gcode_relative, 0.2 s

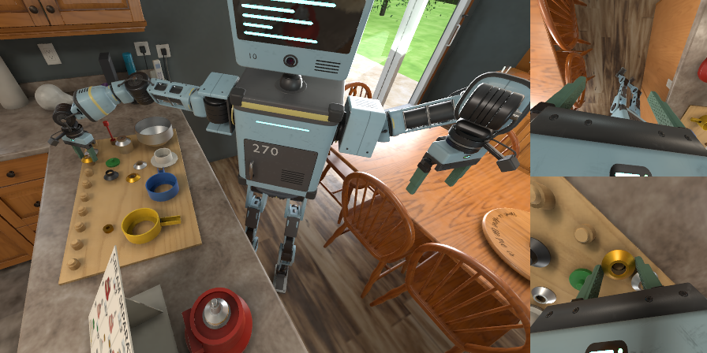R 121 -842 53, 1 0 -100, -1 -100 0, 57. L 271 403 388, 0 0 -100, 49 -87 0, 110. Base. Camera 786 75 797, -71 -12 -69, -23 97 6

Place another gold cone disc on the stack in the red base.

T1 G91 G1 X10.7 Y17.9 Z26.6 A0.1 B-0.1 C1.0 S52.0
